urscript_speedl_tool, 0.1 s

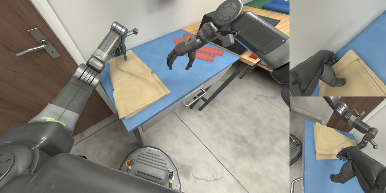R 155 320 379, 0 100 0, -99 0 11, 62, tips 15 8 124, 21 85 125, 4 85 126, -13 86 122, -28 88 109. L -176 426 650, 2 100 -4, 48 -4 -88, 68, tips 15 -5 124, 21 -88 125, 4 -88 125, -12 -88 122, -27 -90 109. Base. Head 15 48. Camera 604, -3 83 55, 100 4 0

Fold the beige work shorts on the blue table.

speedl(in_tool([0.000, 0.000, 0.000, 0.00, 0.00, 0.00]), a=5) # right
rq_move(90) # right
set_thumb([0.000, 0.000, 0.000]) # right
set_index([0.000, 0.000, 0.000]) # right
set_middle([0.000, 0.000, 0.000]) # right
set_ring([0.000, 0.000, 0.000]) # right
set_little([0.000, 0.000, 0.000]) # right
speedl(in_tool([0.000, 0.000, 0.000, 0.00, 0.00, 0.00]), a=5) # left
rq_move(124) # left
set_thumb([0.005, -0.084, -0.010]) # left
set_index([0.000, 0.047, 0.000]) # left
set_middle([-0.007, 0.030, -0.001]) # left
set_ring([0.000, 0.000, 0.000]) # left
set_little([0.000, 0.000, 0.000]) # left
set_base([0.000, 0.000, 0.00])
set_head([0.00, 0.00])
